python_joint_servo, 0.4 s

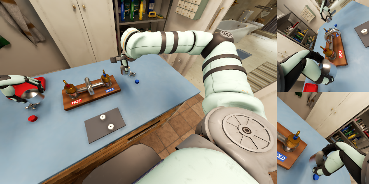R joints 91 72 -71 121 92 -98 113, 517 -199 144, 1 1 -100, 98 -18 0, 44, tips 13 12 104, 20 68 105, 5 68 105. L joints 96 80 -82 108 122 -54 4, 518 191 144, 0 0 -100, -57 82 -1, 44, tips 13 -9 105, 21 -65 105, 5 -66 105. Torso joints 212. Base. Camera 146 -41 467, 50 -36 -79, -49 -87 8
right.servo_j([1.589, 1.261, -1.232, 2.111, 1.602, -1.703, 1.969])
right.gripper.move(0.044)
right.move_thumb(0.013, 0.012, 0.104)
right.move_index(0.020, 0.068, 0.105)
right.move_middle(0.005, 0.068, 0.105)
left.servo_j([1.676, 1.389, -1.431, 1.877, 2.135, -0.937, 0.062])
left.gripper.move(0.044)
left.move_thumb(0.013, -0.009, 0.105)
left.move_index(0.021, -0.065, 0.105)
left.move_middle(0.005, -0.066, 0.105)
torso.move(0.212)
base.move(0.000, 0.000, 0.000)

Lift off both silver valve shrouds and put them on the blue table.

right.servo_j([1.377, 1.218, -1.290, 2.122, 1.305, -1.581, 2.002])
right.gripper.move(0.029)
right.move_thumb(0.014, 0.027, 0.102)
right.move_index(0.019, 0.060, 0.105)
right.move_middle(0.005, 0.060, 0.103)
left.servo_j([1.475, 1.343, -1.466, 1.880, 1.924, -0.737, -0.003])
left.gripper.move(0.029)
left.move_thumb(0.014, -0.025, 0.103)
left.move_index(0.020, -0.057, 0.104)
left.move_middle(0.005, -0.057, 0.103)
